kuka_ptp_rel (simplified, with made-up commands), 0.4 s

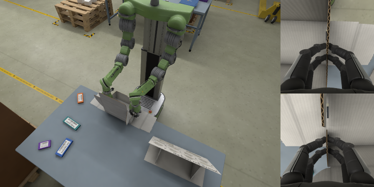R joints -9 2 50 51 36 -114 -43, 583 -128 855, 17 -1 -99, 1 100 -1, 0, tips 19 -7 146, 18 6 146, -18 7 146, -18 -7 145. L joints -9 3 48 50 45 -127 -36, 545 123 843, 0 0 -100, 0 100 0, 0, tips 19 6 146, 18 -7 146, -18 -6 146, -18 7 146. Torso joints 729. Base. Camera 1080 416 1959, -54 -25 -80, -46 89 2

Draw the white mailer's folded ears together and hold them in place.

R: PTP_REL {A1 0.01, A2 -0.36, A3 0.19, A4 0.54, A5 -0.20, A6 0.27, A7 -0.13}
L: PTP_REL {A1 -0.05, A2 0.14, A3 -0.07, A4 -0.10, A5 -0.04, A6 0.06, A7 0.01}
